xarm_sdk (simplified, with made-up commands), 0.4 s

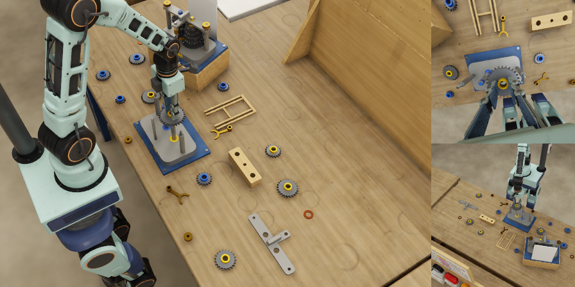R 364 110 201, -1 0 -100, 9 -100 0, 26. Base. Camera 22 -751 1301, 30 50 -81, 86 -51 0
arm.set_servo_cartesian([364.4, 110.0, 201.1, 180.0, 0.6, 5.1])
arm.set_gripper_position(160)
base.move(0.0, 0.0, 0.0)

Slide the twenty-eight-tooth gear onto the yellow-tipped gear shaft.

arm.set_servo_cartesian([364.2, 115.1, 189.0, 180.2, 0.6, 5.1])
arm.set_gripper_position(0)
